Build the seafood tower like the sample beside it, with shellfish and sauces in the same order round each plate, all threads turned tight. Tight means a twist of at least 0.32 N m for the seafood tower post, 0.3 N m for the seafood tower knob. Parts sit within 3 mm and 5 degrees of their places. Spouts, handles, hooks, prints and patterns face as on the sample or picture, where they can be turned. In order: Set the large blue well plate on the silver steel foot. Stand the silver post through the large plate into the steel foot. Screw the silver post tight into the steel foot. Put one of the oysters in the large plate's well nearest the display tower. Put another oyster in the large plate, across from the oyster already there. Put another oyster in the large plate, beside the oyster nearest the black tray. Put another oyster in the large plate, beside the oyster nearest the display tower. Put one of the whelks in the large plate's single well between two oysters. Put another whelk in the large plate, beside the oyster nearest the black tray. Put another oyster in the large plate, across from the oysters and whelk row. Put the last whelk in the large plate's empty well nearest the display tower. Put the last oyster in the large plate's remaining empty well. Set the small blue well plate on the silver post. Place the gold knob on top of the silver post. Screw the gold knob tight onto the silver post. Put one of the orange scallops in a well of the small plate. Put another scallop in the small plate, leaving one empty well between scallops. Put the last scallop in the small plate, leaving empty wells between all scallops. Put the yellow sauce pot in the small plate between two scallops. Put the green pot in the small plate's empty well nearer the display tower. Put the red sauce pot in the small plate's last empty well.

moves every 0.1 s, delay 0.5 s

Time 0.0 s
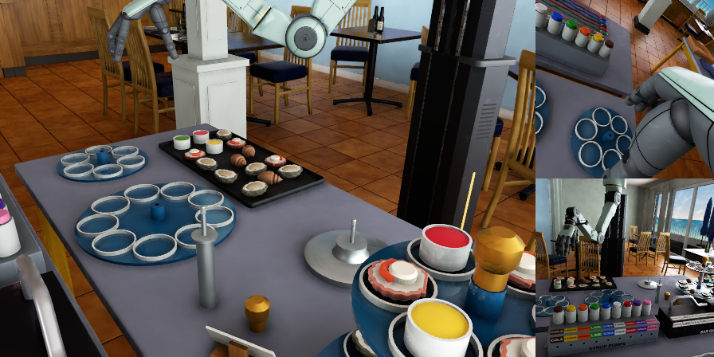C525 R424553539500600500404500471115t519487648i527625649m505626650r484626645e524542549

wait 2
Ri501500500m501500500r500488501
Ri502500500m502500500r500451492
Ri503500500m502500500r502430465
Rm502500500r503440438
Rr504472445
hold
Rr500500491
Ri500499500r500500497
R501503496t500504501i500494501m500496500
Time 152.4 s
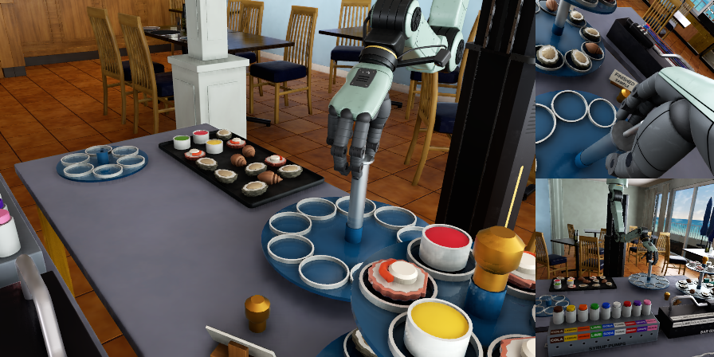C525 R541578433500600499440499420047t518522648i531588650m508588650r486549578e602546529

R501500501
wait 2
R499505499t500501500m500499500
R498509498t500504500i500496500m500496500
R499507499t500505500m500495500
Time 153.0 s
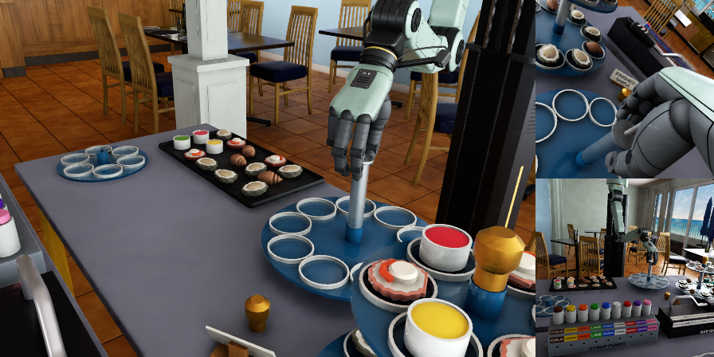C525 R541579433500600500440500420045t519524649i531588650m508588650r486549579e602546529

R500503499t500505500i500496500m500495500
R500502500t500501500i499500500m500499500
Rt500508498i499496499m500496498r500500499
Rt501518495i499491498m500491497r500500496
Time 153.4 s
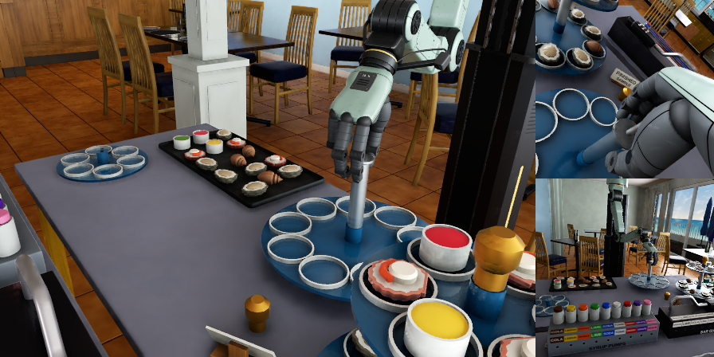C525 R541581433500600500440500420045t520524649i531588650m508588650r486549579e602546529

Rt502526493i499487497m500488496
Rt502522493r500500496
Rt500496501i501505502m500507503r500500504
Rt500500501i501504501m500503502r500500504
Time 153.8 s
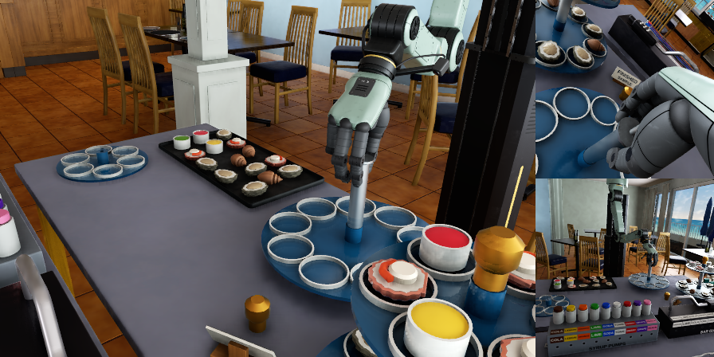C525 R541582433500600500440500420036t520529649i530585650m508583650r486549579e602546529

R499498498t501516496i500496499m500495499r500500501
R501499500500501500500t503533489i498486496m499485494r500500496
R501499500500502500500t504537486i498485496m499485494
R499499499t504536486i498486496m499485494r500500497
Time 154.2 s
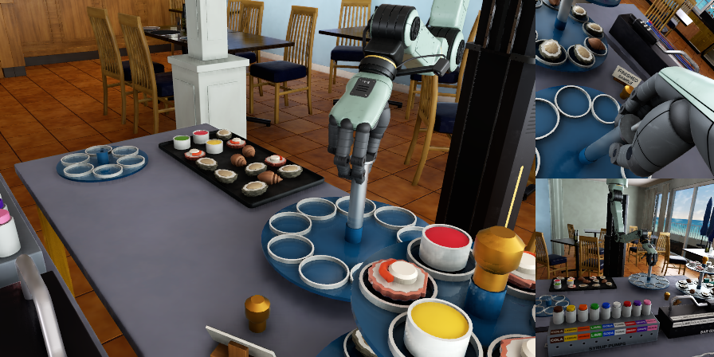C525 R542583433500600500440500420020t520536647i530576648m508574647r486549575e602546529

Ri498485496r500500497
Rr500501497
R500500500r500501497
Rt505536485r500501497
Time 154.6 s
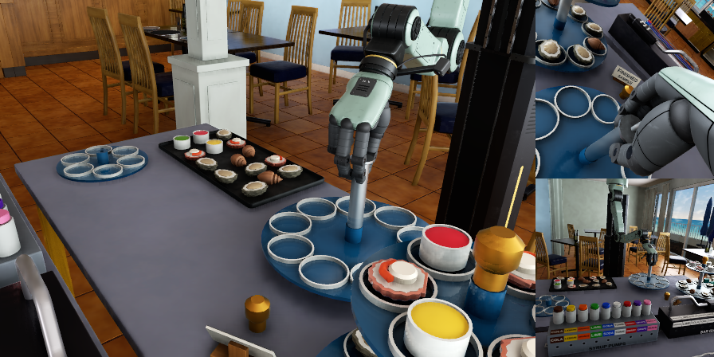C525 R542582433500600500439500420020t519536648i530575648m508574648r486549577e603546529

hold
Rm499485493r500501497
hold
R499501499501501500500
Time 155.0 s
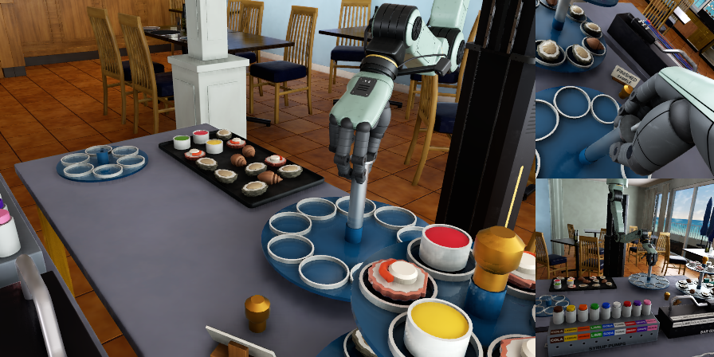C525 R542582433500600500439500421018t519536648i530575649m508573648r486549572e603546529

R498501498501506500500
R498500498501510499500
R498500498501511499500
R498501498501512500500
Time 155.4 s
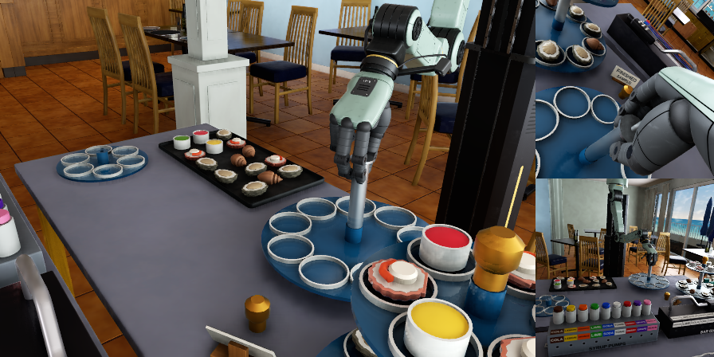C525 R542582433500600499439499421018t519537648i530575649m507574648r486550569e603546530

R498501498500512500500
R497500499500510500500
R497500499501506500500
hold
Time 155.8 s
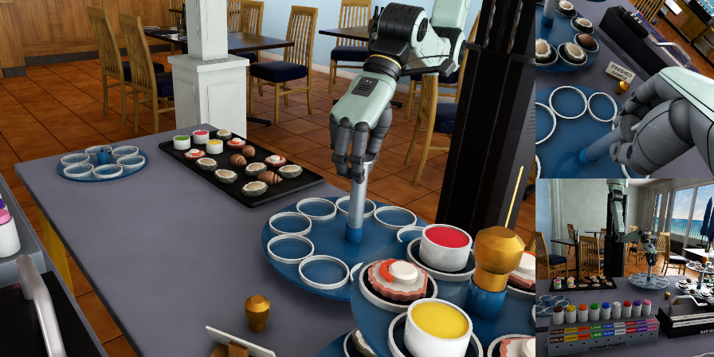C525 R542582433501600500431500427018t519537648i530575649m507573648r486551568e603546529

hold
R497500499500505500500
R497501499500510500500
R497501499501512500500
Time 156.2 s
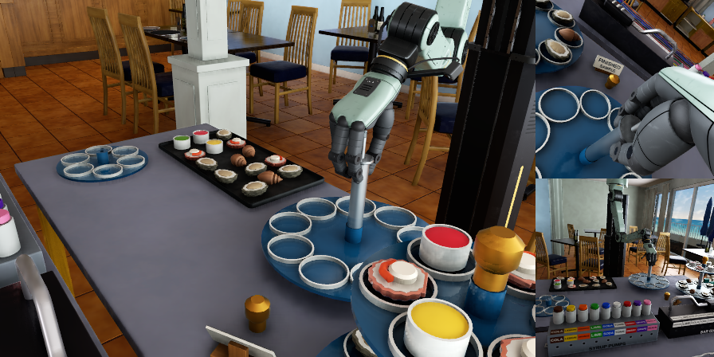C525 R542582433500600500421500439018t518536648i530574649m507573648r486551568e604546528

R497500499501512500500
R497500499501512500500
R497500499501512500500
R497500500501508500500
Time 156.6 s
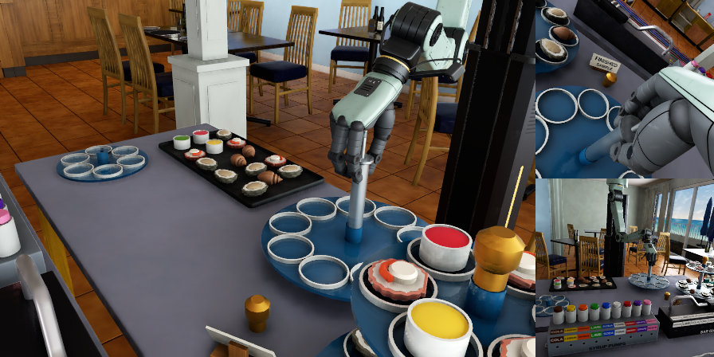C525 R542582433500600500419500441018t518536648i530574649m507573648r486551568e604546527

hold
Rt509536486i498486495r500501500
hold
R497500500500502500500
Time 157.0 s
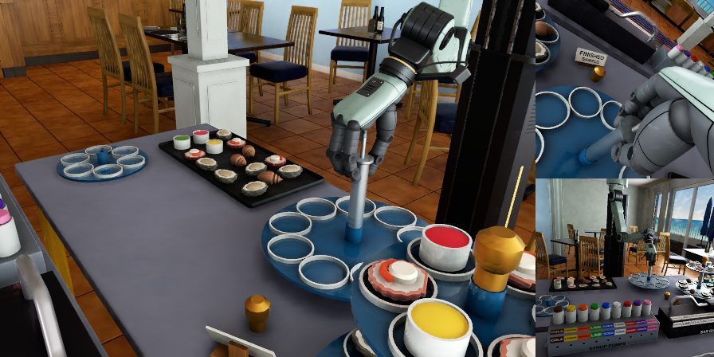C525 R542582433500600500409500458018t516536648i530574649m507573648r486551568e605545525

R497500500500505500500
R497500500501509499500
R497501500501512499500t510536485
R497501500501512500500
R497500500501512500500
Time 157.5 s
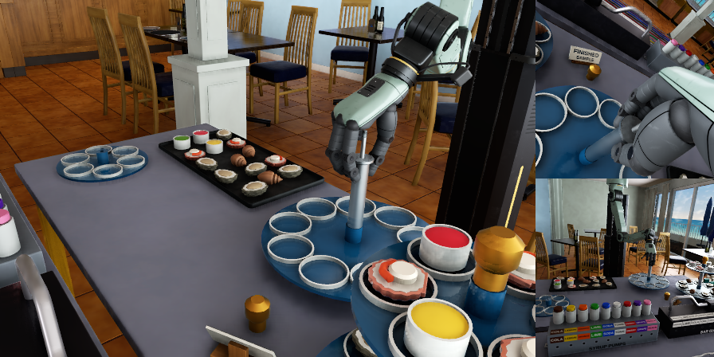C525 R542582433500600500408500462018t516536648i530573649m507573648r486551568e605545524

R497500500501511500500
R497500500501507500500t512536485
hold
hold
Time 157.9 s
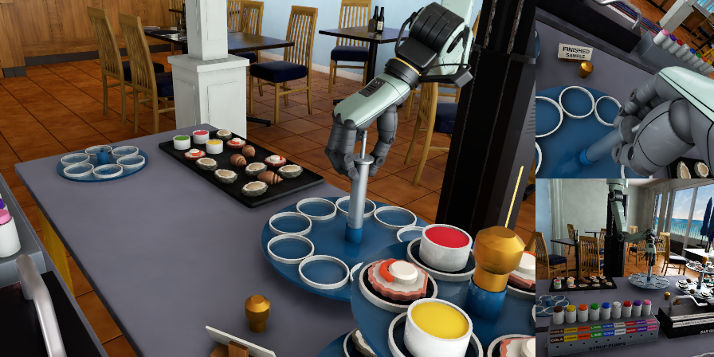C525 R542582433501600500404500472018t516536648i530573649m507573648r486552568e605544522

R497500500501505500500
R497500500501509500500t513536485i498486494m500485493
R497500500501510499500
R497500500501510499500
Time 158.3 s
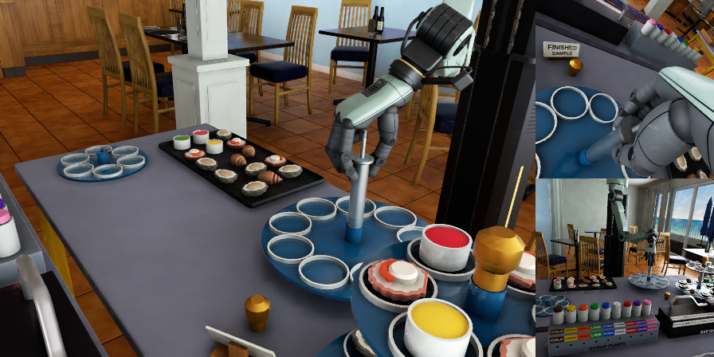C525 R542582433500600500401500484018t515536648i530573649m507573648r486552568e605543519

R497500500501510500500t514537485i497487495
R497500500501509500500
hold
Rt516537485
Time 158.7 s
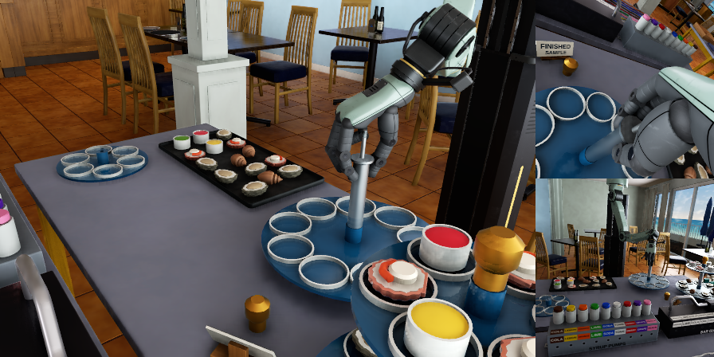C525 R542582433500600500400500491018t515536648i531573648m508573648r486552568e605543518

hold
hold
R499500500500500500500
hold
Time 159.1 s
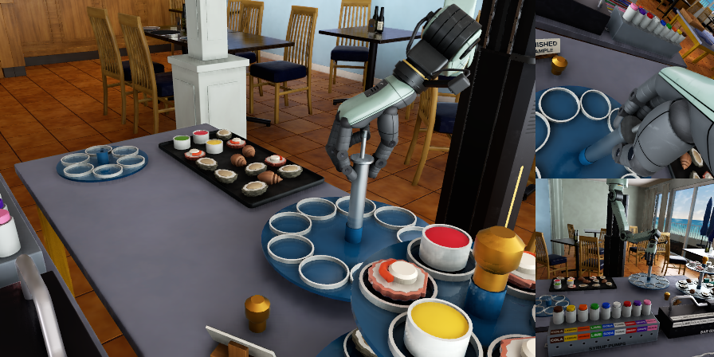C525 R542582433500600500400500502018t515536648i530573648m508574648r486552568e604541515

hold
Rt517537485m499484493
R500500500500500500500
hold
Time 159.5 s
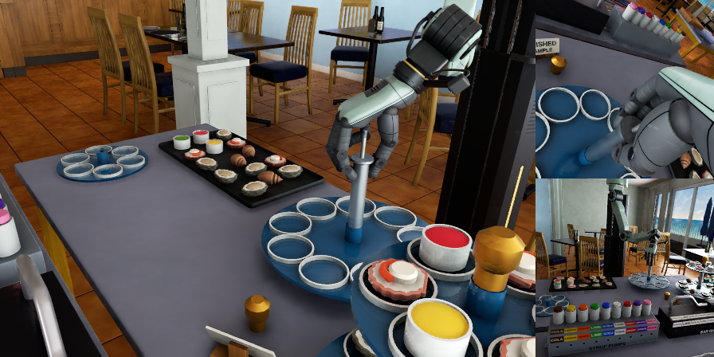C525 R542582433500600500400500502018t516536648i530573648m508574648r486552568e604541515

hold
hold
R500500500500500500500
hold
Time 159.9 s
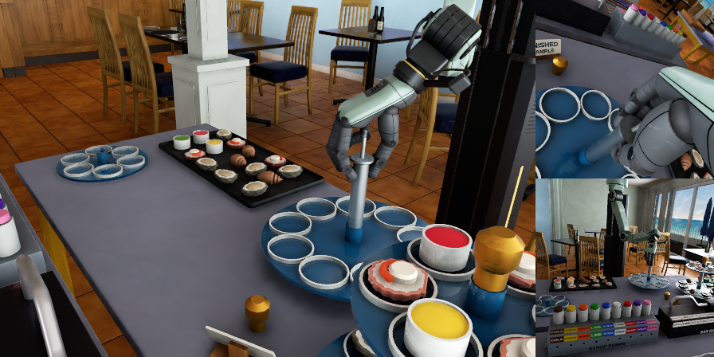C525 R542582433500600500400500501018t516536648i530573648m508574648r486552568e604541515

hold
Rt517536484i497484494m498483492
Rt514529490i498487496m498486494
Rt506512497i499495498m499495498
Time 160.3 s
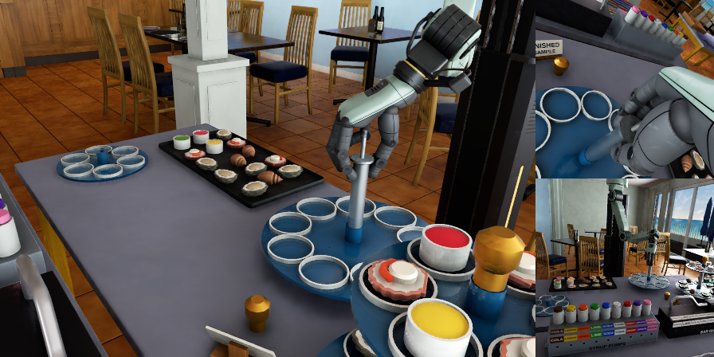C525 R542582433499600499400499499018t517536648i530574648m509574648r486552568e605542516

Rt500499500i500501500m501500500
Rm501501500
Rt501499500i500501500
Ri500501500m500501500
Rt501498500i500503500m500502500
Rt502493500i500508500m500507500r500499503
Rt502490500i500512501m500511501r500499506
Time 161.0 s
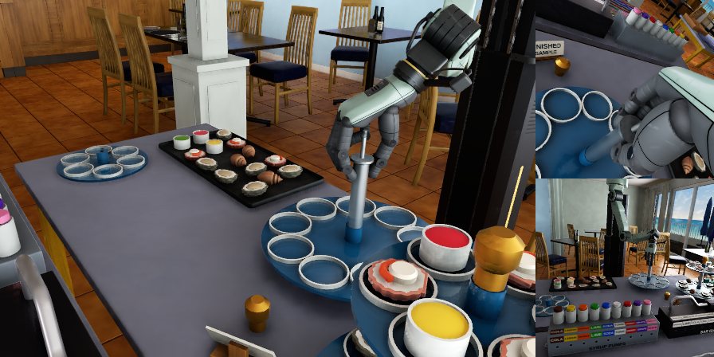C525 R542582433499600499400499498020t517535648i531575649m508575649r486552568e605542517

Rt502493500i500509501m500508501r500499506
Ri500504501r500499507
Rt501500500i500499500r500499506
Rr500498505
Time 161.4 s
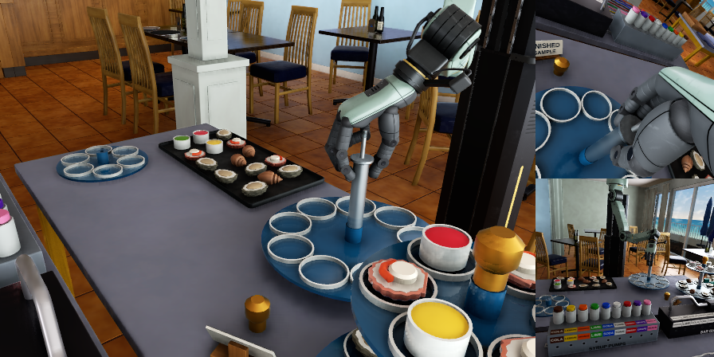C525 R542582433499600499400499499025t517533648i531578649m509577649r486552568e605542516

Ri500499500
hold
hold
R499500500500496500500t500502500i500498500m500497500
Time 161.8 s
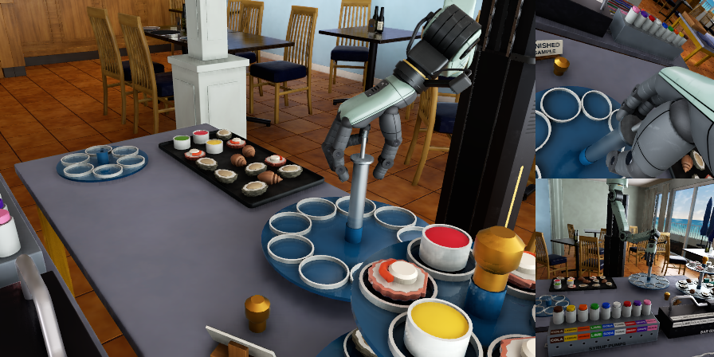C525 R542582433499600499400499499043t519525648i531588650m509586650r487550576e605542516

R498499500500491500500i500499500m499499500
R498499500500483500500t501514498i499493499m499493498r500501498
R499499500500476500500t500501500i500498500m500499500r500501500
R500499501500471500500t500503500i500498500m500497500
R500498501500468500500t501512497i500494498m500494498r500500498
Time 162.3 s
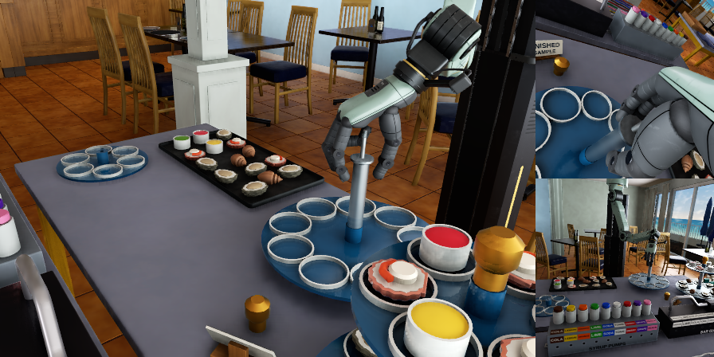C525 R542582433499600499400499500042t519525648i531587650m509586650r487548580e605542516

R500498501499467500500t502522494i499489497m500489496r500500496
R500499500499468500500t499496501i500502501m500503501r500499501
R498498499499470501500t498492502i501507502
R498497499499472500500t496491502i501507502m500509503
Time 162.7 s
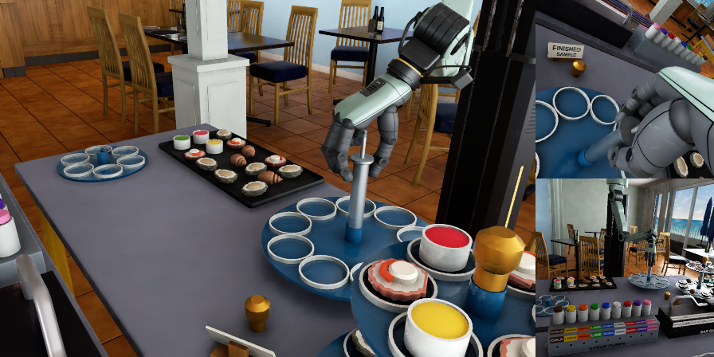C525 R541582433500600500403500475030t520532648i530582649m508581649r487549579e605544521

R499498500500477500500i501503500m500503501
R500499500500487500500t499500500i500501500
Rt500501500i500499500
hold
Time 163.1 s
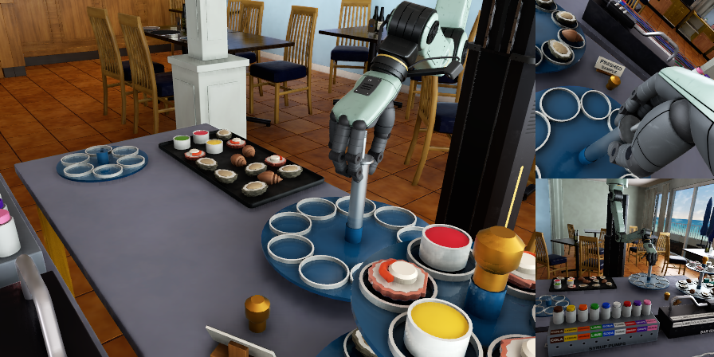C525 R542582433500600500427500432022t523536647i530577648m508576647r487549577e604546528

hold
R499500501500501499500t500503500i500498500m500498500
Rt500506500i500495500m500494500
R500500500500502499500t500506500i500494500
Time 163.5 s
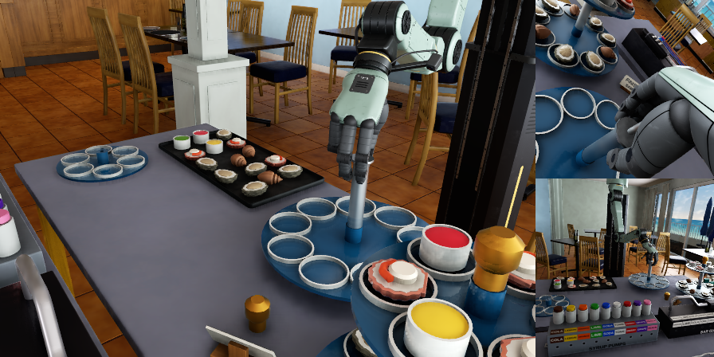C525 R541581433499600500453499411037t519527649i531584650m508584650r487548580e601546529

Rt500506500i500494500m500494500
R500500500500503500500t500501500i500494500m500494500
R500500500500504500500i500494500m500494500
R500500500500505500500i500499500m500494500
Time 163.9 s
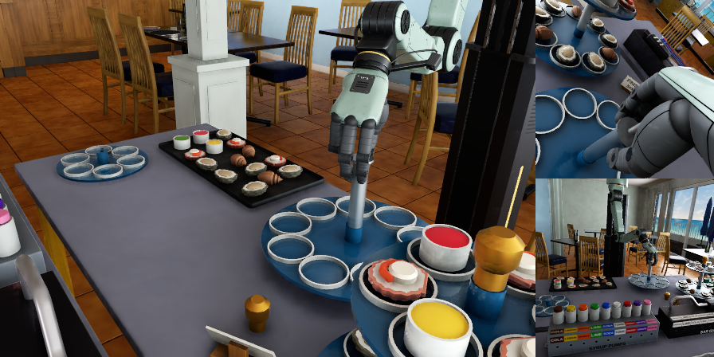C525 R542581433499600499453499411036t519529649i531583650m508584650r487548580e601546529

R500500500500506500500t501504499i499498499m500499499
R500500500501508500500t503519495i498492497m500494496r500501498
R501500501501510500500t504530490i498486495m499489494r500500496
R500500500500511500500t504530490i498485495m499487494
